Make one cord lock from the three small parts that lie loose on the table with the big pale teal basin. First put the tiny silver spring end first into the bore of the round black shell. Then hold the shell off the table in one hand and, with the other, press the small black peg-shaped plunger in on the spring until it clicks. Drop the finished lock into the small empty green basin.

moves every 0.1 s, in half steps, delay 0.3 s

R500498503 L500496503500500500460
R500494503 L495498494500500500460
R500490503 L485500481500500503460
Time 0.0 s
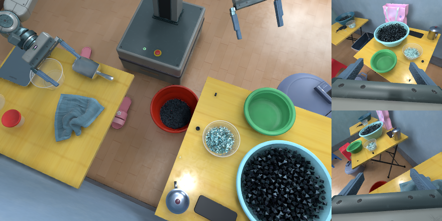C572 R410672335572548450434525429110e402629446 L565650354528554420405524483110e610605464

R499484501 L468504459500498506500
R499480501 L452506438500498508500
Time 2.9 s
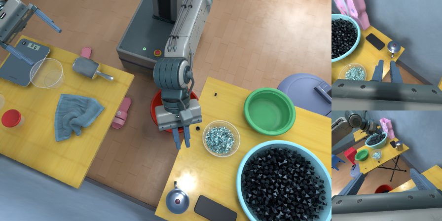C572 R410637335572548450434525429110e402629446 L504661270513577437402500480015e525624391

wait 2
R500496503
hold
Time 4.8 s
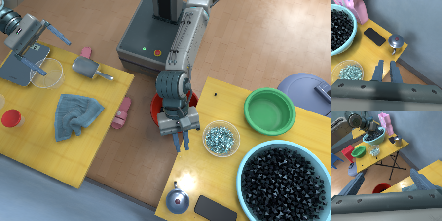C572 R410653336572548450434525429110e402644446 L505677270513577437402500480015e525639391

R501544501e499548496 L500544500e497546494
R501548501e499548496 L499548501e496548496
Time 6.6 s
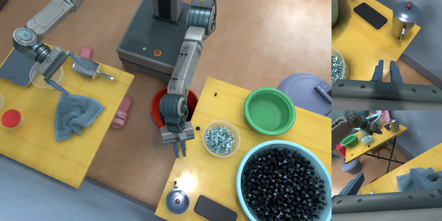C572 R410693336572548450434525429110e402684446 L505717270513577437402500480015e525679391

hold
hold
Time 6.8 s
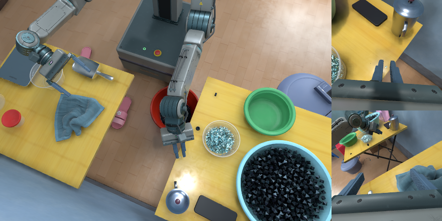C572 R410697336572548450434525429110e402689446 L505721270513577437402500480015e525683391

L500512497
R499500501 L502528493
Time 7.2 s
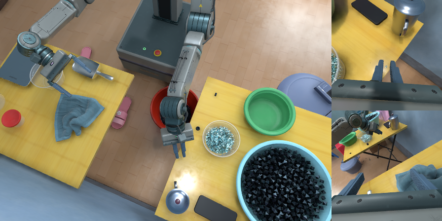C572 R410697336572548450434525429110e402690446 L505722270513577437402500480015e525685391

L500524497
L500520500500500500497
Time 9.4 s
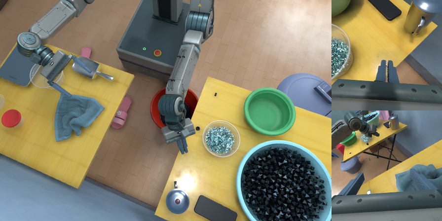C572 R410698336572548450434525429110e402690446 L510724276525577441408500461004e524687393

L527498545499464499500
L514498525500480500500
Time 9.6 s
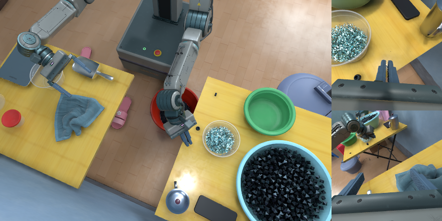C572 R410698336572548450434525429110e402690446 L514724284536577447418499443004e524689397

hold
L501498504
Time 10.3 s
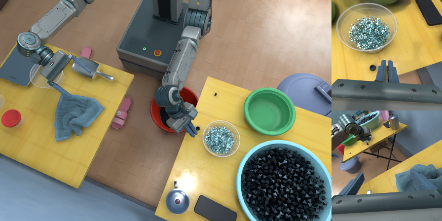C572 R410698336572548450434525429110e402690446 L519724291547576455431499427004e523691401

L532500536
L525504528
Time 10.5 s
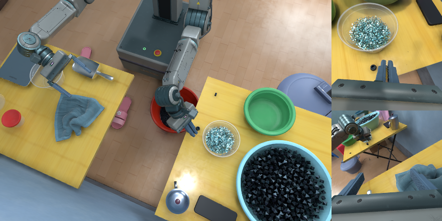C572 R410698336572548450434525429110e402690446 L520724292547577456431500427004e524691401

L515510516
L504512507
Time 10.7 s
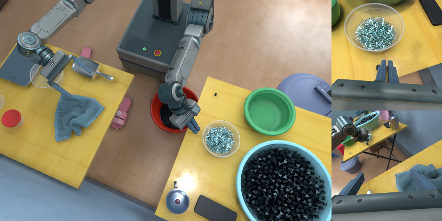C572 R410698336572548450434525429110e402690446 L522724295547577455431499427004e526693404

L501514504501500499511
hold
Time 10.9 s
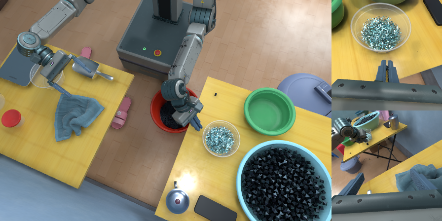C572 R410698336572548450434525429110e402690446 L525725298546577455431499427004e529694407

hold
hold
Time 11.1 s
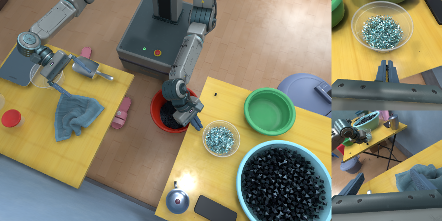C572 R410698336572548450434525429110e402690446 L525726298547577456431500427004e530694407

hold
hold
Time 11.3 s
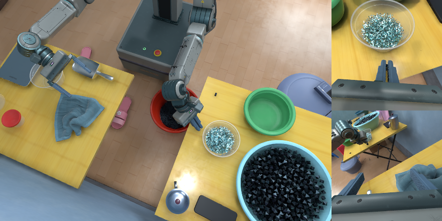C572 R410698336572548450434525429110e402690446 L525727298547577456431500427004e529694407

hold
hold
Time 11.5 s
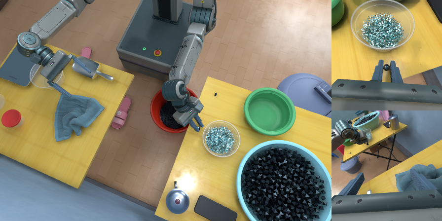C572 R410698336572548450434525429110e402690446 L525727298547577456431500427015e529694407

L495486507499500501500
L493474517496502501500
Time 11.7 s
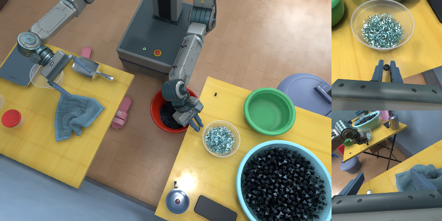C572 R410698336572548450434525429110e402690446 L525727298547577456431500427015e529694407

L500470535490518501500
L513474553483534499500
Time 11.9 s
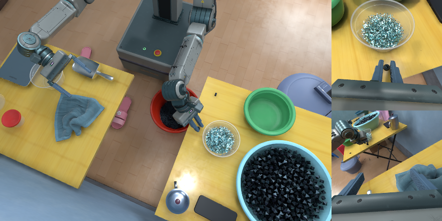C572 R410698336572548450434525429110e402690446 L525727298547577456431500427015e529694407

L528482567476550497500
L537488574472558496500
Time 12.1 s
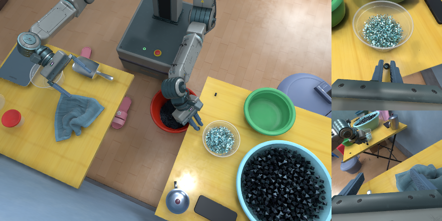C572 R410698336572548450434525429110e402690446 L524725300546576454431499428015e529695408

L544492576472564493500
L544496576471566491500
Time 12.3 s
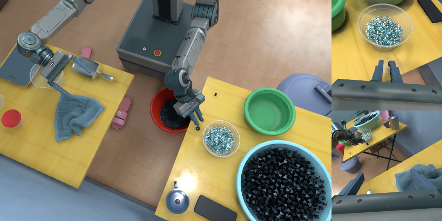C572 R410698336572548450434525429110e402690446 L525723305540573445423495437015e533698415

L546498575472566490500
L544500576475566490500
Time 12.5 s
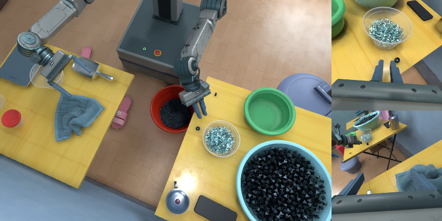C572 R410698336572548450434525429110e402690446 L529722311530567433412492453015e543700427

L544502576478566490500
L543506577481568490500
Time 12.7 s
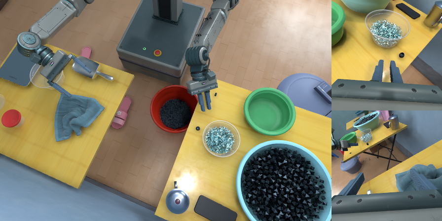C572 R410698336572548450434525429110e402690446 L533722318517560422404491472015e558699439

L540512572485564492500
L535518566489556494500
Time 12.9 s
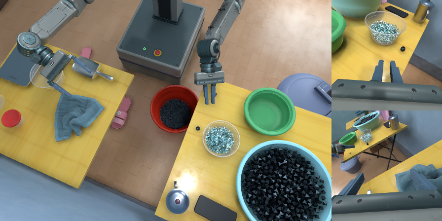C572 R410698336572548450434525429110e402690446 L537722325502554416401493493015e574694449

L525522545493540495500
L514524528497522497500
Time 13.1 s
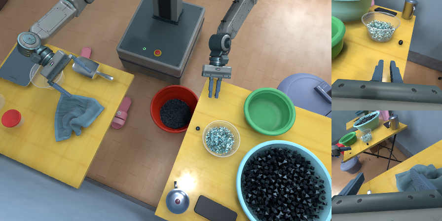C572 R410698336572548450434525429110e402690446 L541723331486549414401496514015e590685455

L505514512499510499500
hold
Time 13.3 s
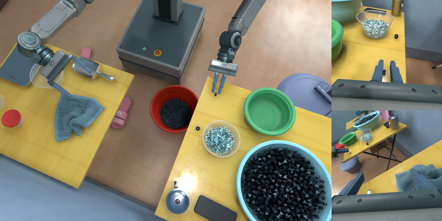C572 R410698336572548450434525429110e402690446 L544725337473547416405499530015e602675457

L500500503
hold
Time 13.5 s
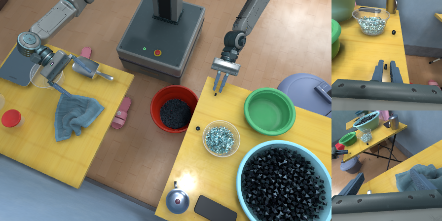C572 R410698336572548450434525429110e402690446 L545727339468547417407500536015e606671458

hold
hold
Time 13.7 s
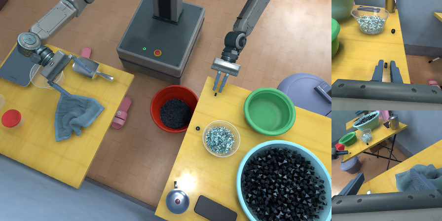C572 R410698336572548450434525429110e402690446 L545728339467547418407500537015e606671458

hold
hold
L499496501
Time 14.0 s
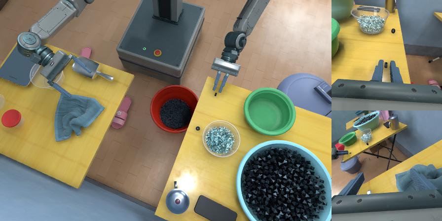C572 R410698336572548450434525429110e402690446 L545728339468547418407500537015e606671458

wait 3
L500500500
L499504499
L500506497
L500508497
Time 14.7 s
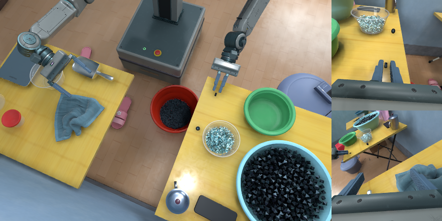C572 R410698336572548450434525429110e402690446 L545728339468547418407500537015e605671458

L500506497
L497506497
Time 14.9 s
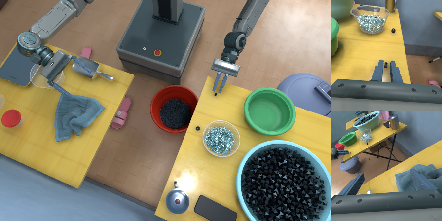C572 R410698336572548450434525429110e402690446 L545729339467547418407500537015e605672458

L497504497
L499504499
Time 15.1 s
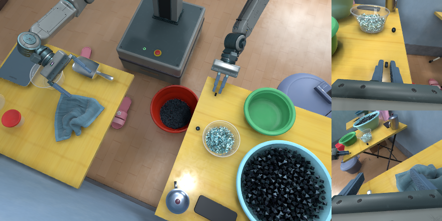C572 R410698336572548450434525429110e402690446 L545730338468547418407500537015e604673458

L499502499
L499502499
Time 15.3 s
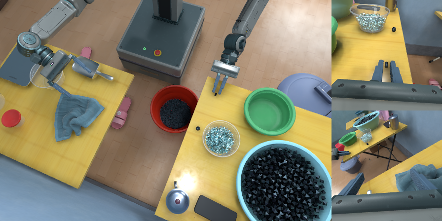C572 R410698336572548450434525429110e402690446 L545731338468547418407500537015e603673458

L500496503
hold
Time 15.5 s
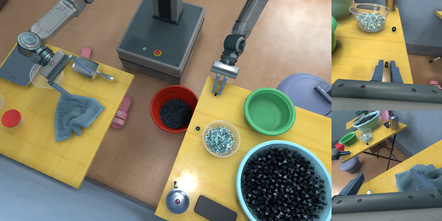C572 R410698336572548450434525429110e402690446 L545731338468547418407500537015e603674458

hold
hold
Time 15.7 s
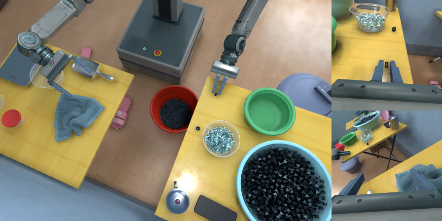C572 R410698336572548450434525429110e402690446 L545731338467546418407500537015e602674458

hold
hold
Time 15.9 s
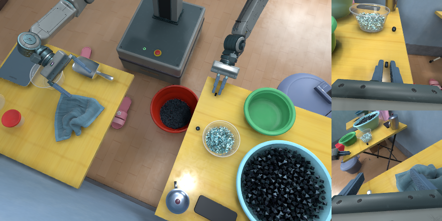C572 R410698336572548450434525429110e402690446 L545731338468547418407500537015e603674458

L500498500500500500494
hold
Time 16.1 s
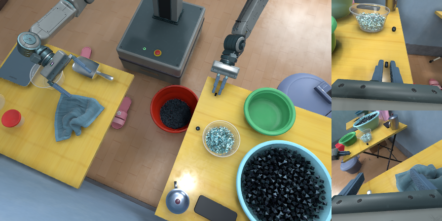C572 R410698336572548450434525429110e402690446 L545731338468547418407500537015e603674458

hold
hold
L499496501500502500497
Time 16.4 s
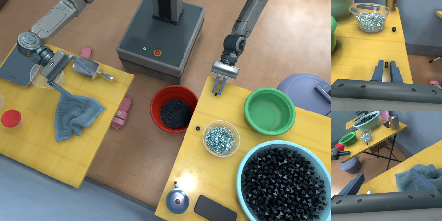C572 R410698336572548450434525429110e402690446 L545731338468547418407500537015e603674458

hold
hold
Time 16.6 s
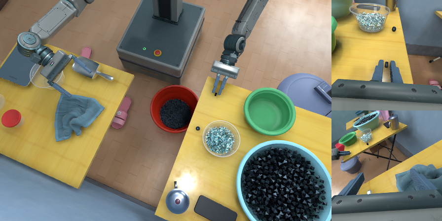C572 R410698336572548450434525429110e402690446 L545731337468547418407500537008e603674458

L497484500501498501500
L495472497503494506500
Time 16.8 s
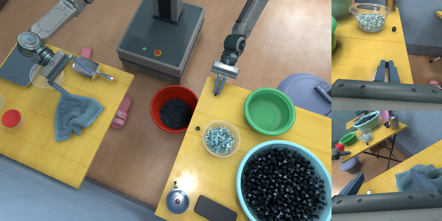C572 R410698336572548450434525429110e402690446 L545731337467547418407500537007e603674458

L492466491506480519500
L489470485511466536500
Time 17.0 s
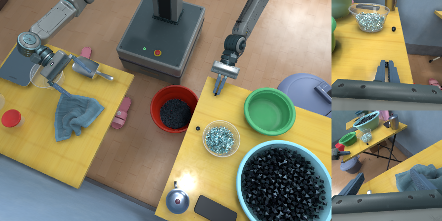C572 R410698336572548450434525429110e402690446 L545731337467547418407500537007e603674457

L484472479513454547500
L480476475514448555500
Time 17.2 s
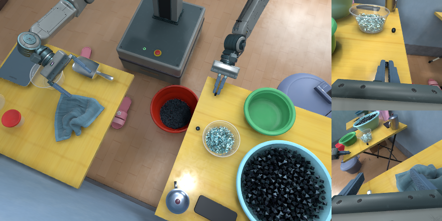C572 R410698336572548450434525429110e402690446 L544729337467547418407498536007e604673457

L479478473514446557500
L480482472512444559500
